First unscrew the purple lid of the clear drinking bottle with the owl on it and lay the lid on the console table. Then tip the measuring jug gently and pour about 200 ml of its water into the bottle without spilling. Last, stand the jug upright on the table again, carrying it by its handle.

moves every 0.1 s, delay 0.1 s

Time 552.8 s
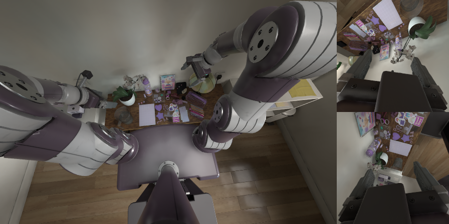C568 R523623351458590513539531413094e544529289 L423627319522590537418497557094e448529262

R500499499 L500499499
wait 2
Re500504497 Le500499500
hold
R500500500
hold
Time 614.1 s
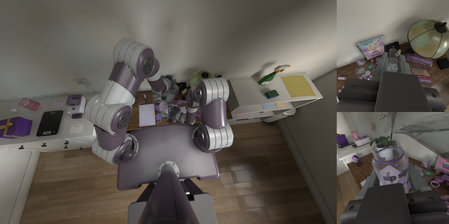C568 R487701343416515553553497585065e535625321 L507661375535561571589501455026e476559313

L499493496503500498500
L499494496502500499500
L499495497502500499500
L499495497502500499500
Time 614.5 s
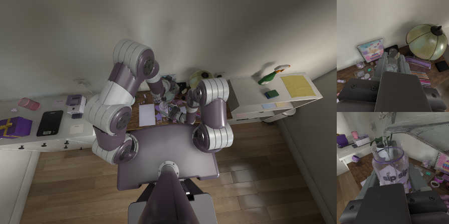C568 R487701343416515553553497585065e535625321 L507659374537557573589501455026e476559312

L498495497502500499500
L498495497501500499500
L498495497501500499500
L499496497502500499500
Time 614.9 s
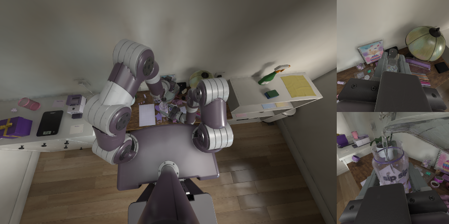C568 R487701343416515553553497585065e535625321 L507658373538555575589500455026e476559312

L499496496
hold
L499496497501500500500
L499497498501500499500
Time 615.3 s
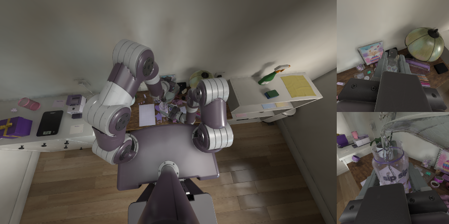C568 R487701343416515553553497585065e535625321 L507657373538553576589501455026e476559312

L499497497501500499500
hold
L499496497501500500500
Le497501497
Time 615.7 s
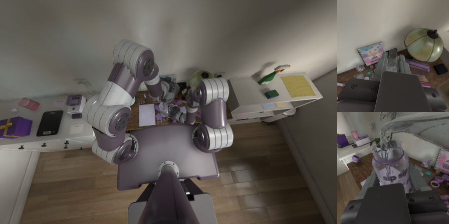C568 R487701343416515553553497585065e535625321 L507656372539551577589501455026e476559312

L498496498501500499500
L499496498
L499497497
L499496497501500500500
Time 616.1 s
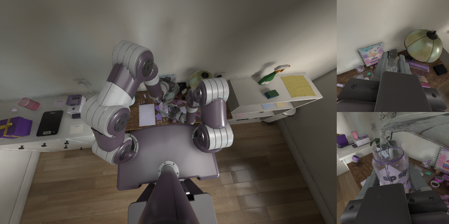C568 R487701343416515553553497585065e535625321 L506656372539550577589500455026e475559311

hold
L499497497501500499500
L499497497501500499500
L499496497501500499500
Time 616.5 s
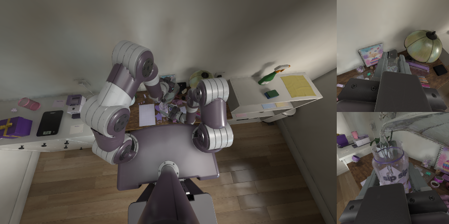C568 R487701343416515553553497585065e535625321 L506655372540548578589500455026e475559311

L499496497501500499500
L499497497502500500500
L498497497502500500500
L499496497501500499500
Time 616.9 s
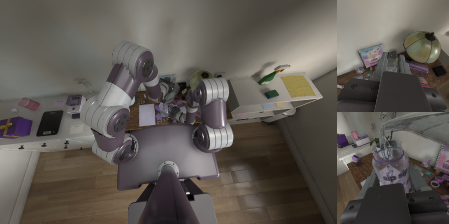C568 R487701343416515553553497585066e535625321 L506654371540546579589501455026e476560311

hold
L499496497501500499500
L498496497
L498496497502500499500
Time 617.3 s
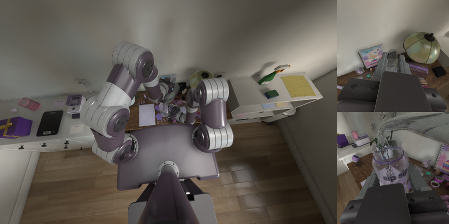C568 R487701343416515553553497585066e535625321 L506654371540545580589500455026e475560311

hold
L499497498
L499497498501500500500
hold
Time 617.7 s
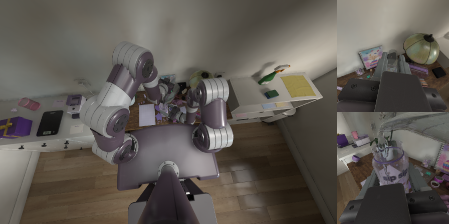C568 R487701343416515553553497585066e535625321 L505653370541543580589500455026e475560311

hold
L500498498
hold
hold
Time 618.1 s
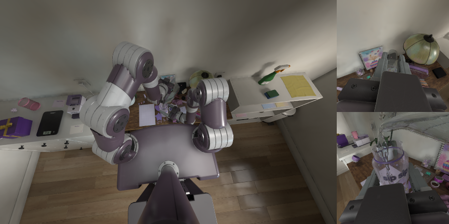C568 R487701343416515553553497585066e535625321 L505653370541543581589501455026e475560311

hold
hold
hold
hold
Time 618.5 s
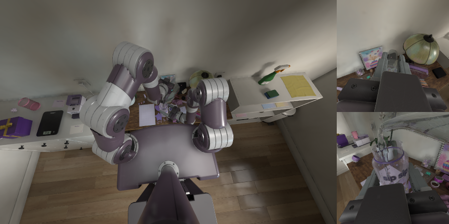C568 R487701343416515553553497585066e535625321 L505653370541543581589501455026e475560311

hold
hold
hold
hold
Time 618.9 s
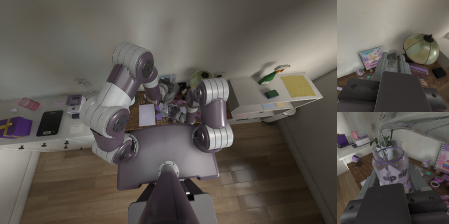C568 R487701343416515553553497585066e535625321 L505653370541543581589501455026e475560311

hold
hold
hold
hold
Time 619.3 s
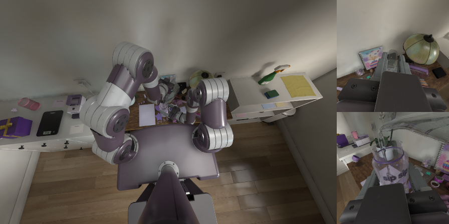C568 R487701343416515553553497585066e535625321 L505653370541543581589501455026e475560311

hold
hold
hold
hold
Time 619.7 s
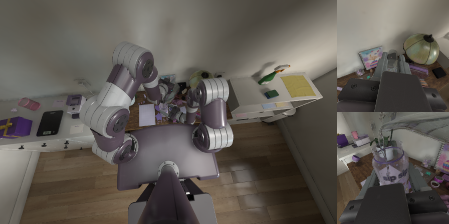C568 R487701343416515553553497585066e535625321 L505653370541543581589501455026e475560311

hold
hold
hold
hold
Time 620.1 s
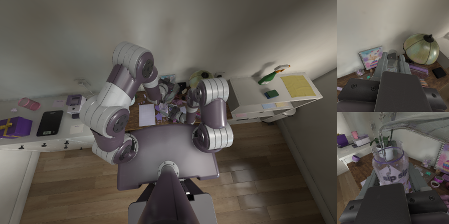C568 R487701343416515553553497585066e535625321 L505653370541543581589501455026e475560311

hold
hold
hold
hold
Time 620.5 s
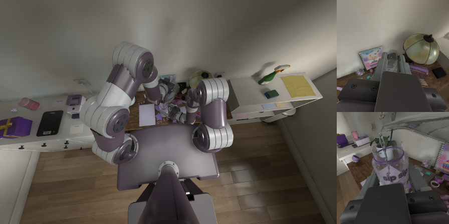C568 R487701343416515553553497585066e535625321 L505653370541543581589501455026e475560311

hold
hold
hold
hold
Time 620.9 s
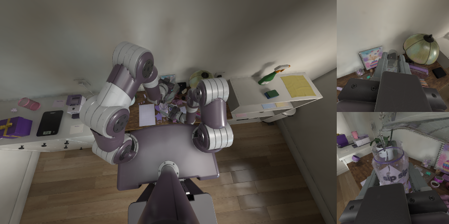C568 R487701343416515553553497585066e535625321 L505653370541543581589501455026e475560311

hold
hold
hold
hold
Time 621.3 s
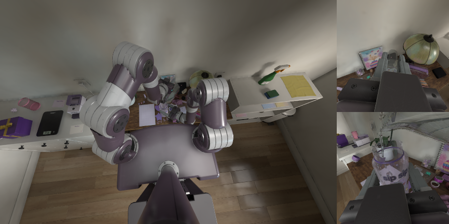C568 R487701343416515553553497585066e535625321 L505653370541543581589501455026e475560311

hold
hold
hold
L499497498
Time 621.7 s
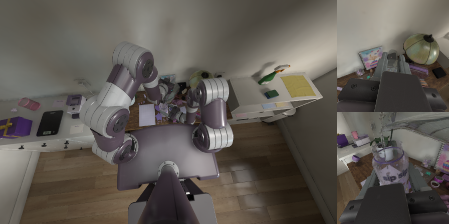C568 R487701343416515553553497585066e535625321 L505653370541543581589501455026e475560311

L499497497501500499500
L499497497
L499497497501500499500
hold
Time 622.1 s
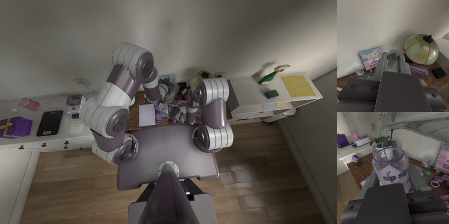C568 R487701343416515553553497585066e535625321 L505653370541542581589500455026e475560311

hold
hold
hold
hold
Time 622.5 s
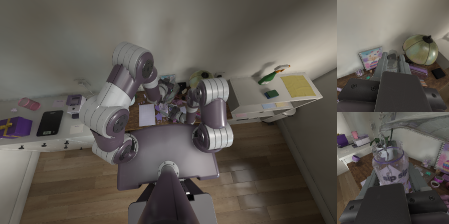C568 R487701343416515553553497585066e535625321 L505652370541541581589500455026e475560311

hold
hold
hold
L500501500499500501500
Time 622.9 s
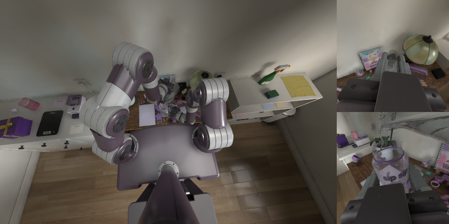C568 R487701343416515553553497585066e535625321 L505652370541541581589500455026e475560311

L501504502496500502500
L503507505493500504500
L504511506490500505500
L504513507489500505500
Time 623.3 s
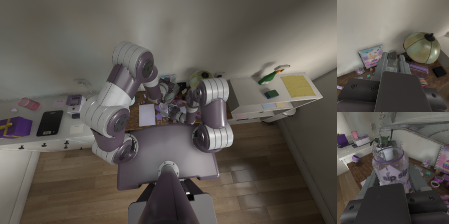C568 R487701343416515553553497585066e535625321 L506655372539548578589501455026e476559312

L503512506489500505500
L502509504491500504500
L501506502494500503500
L501501500497500502500
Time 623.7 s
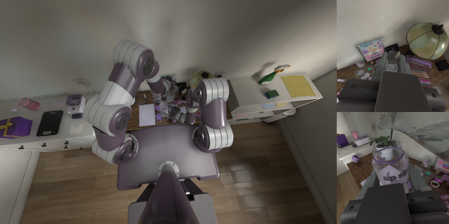C568 R487701343416515553553497585066e535625321 L508661375536562570589500455026e476560313

L500499499
hold
hold
hold
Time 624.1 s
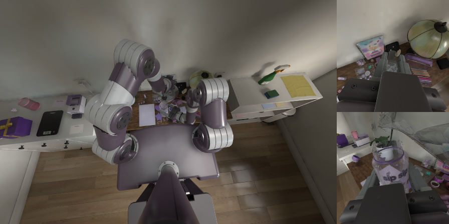C568 R487701343416515553553497585066e535625321 L508661375535563569589501455026e476560313

hold
hold
hold
hold
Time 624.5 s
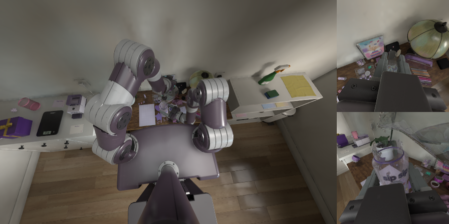C568 R487701343416515553553497585066e535625321 L508661375535563569589501455026e476560313

hold
L501501500498500500500
L502504503496500501500
L503507506494500503500
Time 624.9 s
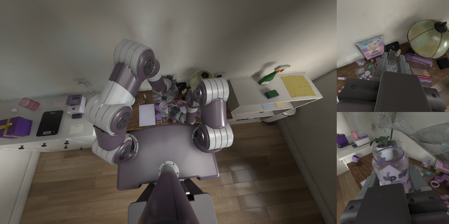C568 R487701343416515553553497585066e535625321 L508662376535564568589500455026e476560314

L504509508491500505500
L506508510487500506500
L506504511486500507500
L505497509488500506500
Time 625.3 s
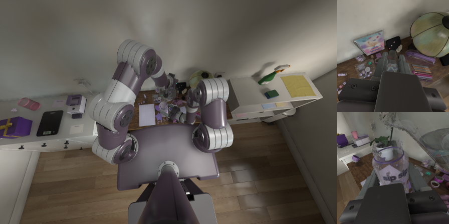C568 R487701343416515553553497585066e535624321 L510667380529576558589500455026e477562316

L503492505491500505500
L504489502492501503500
L505490501491501503500
L502484502490500505500
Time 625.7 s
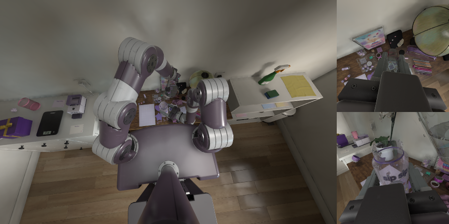C568 R487701342416515553553497585066e535625321 L512665383524585546589500454026e478561317

L499472503487499508500
L495462497485498508500
L488459488485496507500
L479463480488494505500
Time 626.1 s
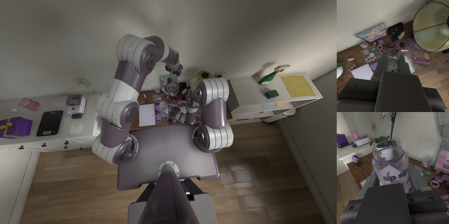C568 R487701342416515553553497585066e535625321 L510652382513596526590500457026e476556315

L470470475491491504500
L461477471494488502500
L455482470495486502500
L451487472496483501500
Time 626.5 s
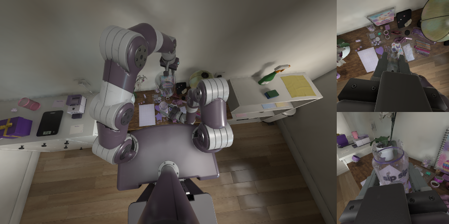C568 R487701342416515553553497585066e535625321 L498643374507598520595500469026e469546307

L449490474496480501500
L449494477496476501500
L448498478496472501500
L449504479497469500500
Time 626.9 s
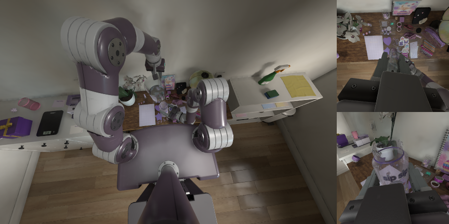C568 R488701343416515553553497585066e536625321 L478639365501599517600500498026e460540301

L448509478497467500500
L450514477496467500500
L452518476496468500500
L454521474497468499500
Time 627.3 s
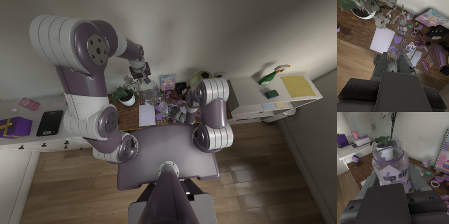C568 R488701343416515553553497585066e536625321 L457644357494599513590499543026e453538299

L455523472497468499500
L456524470497468499500
L458525469497468499500
R499499502500501500500 L460526468498467498500
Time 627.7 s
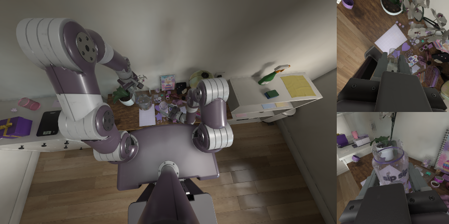C568 R488701343416515553553497585066e536625321 L439654346491599508562499579026e446540301

R496499506500503500500 L463527467498467498500
R491498513501507500500 L466527466498467499500
R486498521500510500500 L467528464499466499500
R482499530500514500500 L470529464499466499500
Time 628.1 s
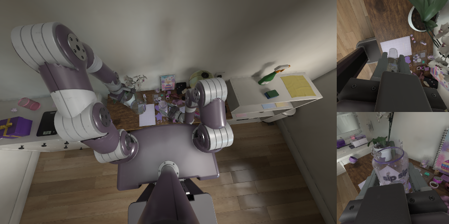C568 R485701347420515558559496581066e528624321 L423666334489599502518500598026e436546304

R479499536500517500500 L474529466499467499500e473519510
R476499539501519500500 L478531467500467499500
R475499540500519500500 L482532468500466499500
R476498539500519501500 L486532470500467498500
